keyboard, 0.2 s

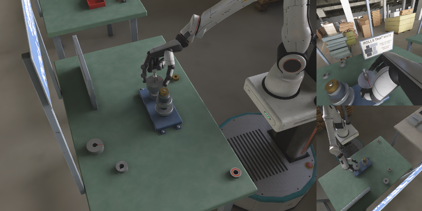R -28 993 1007, -19 71 -67, -96 1 28, 45, tips 21 21 177, 21 112 178, 9 64 88, -15 61 79, -31 60 72. Base. Camera 1111, -1 76 66, 100 2 0

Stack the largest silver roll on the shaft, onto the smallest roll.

> f15 x15
